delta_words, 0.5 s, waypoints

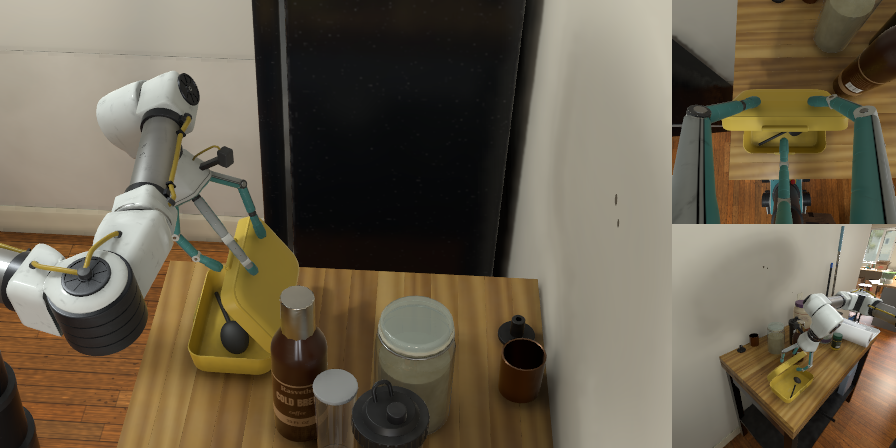R -146 1127 1262, 49 87 -4, -51 25 -82, 82, tips 0 -47 200, 41 24 199, -41 24 199. Base. Camera 1288, 0 64 76, 100 0 0

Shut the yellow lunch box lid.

R left 51 down 70 away 6 tipnear 1 tipright 14 open 1t500500500i500500500m500500500 B500500500
